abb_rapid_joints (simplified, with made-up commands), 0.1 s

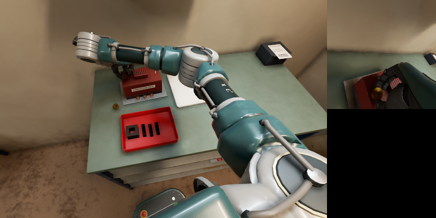R joints 73 18 -77 78 39 -109 110, 631 -72 125, -1 1 -100, 51 -86 -1, 23, tips 9 28 124, 25 64 125, 6 67 125, -10 40 60, -22 39 54. Torso joints 777. Base. Head -24 57. Camera 118 -31 604, 49 -22 -84, -41 -91 0
MoveAbsJ [73.4,18.0,-77.2,78.4,39.1,-108.9,110.4], v10, fine, tool0;
g_MoveTo 22.6;
Set_thumb [8.6,27.9,123.7];
Set_index [25.0,63.8,124.9];
Set_middle [6.2,67.1,125.1];
Set_ring [-9.5,40.5,59.6];
Set_little [-21.6,39.4,53.7];
Set_torso [776.8];
Set_base [0.0,0.0,0.0];
Set_head [-24.2,57.3];

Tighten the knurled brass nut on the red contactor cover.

MoveAbsJ [75.0,18.9,-76.6,83.2,39.9,-109.4,106.4], v200, fine, tool0;
g_MoveTo 37.9;
Set_thumb [11.6,17.9,123.7];
Set_index [24.0,74.8,124.9];
Set_middle [6.2,76.1,125.1];
Set_ring [-9.5,40.5,61.6];
Set_little [-21.6,39.4,56.7];
Set_base [0.1,0.0,0.0];
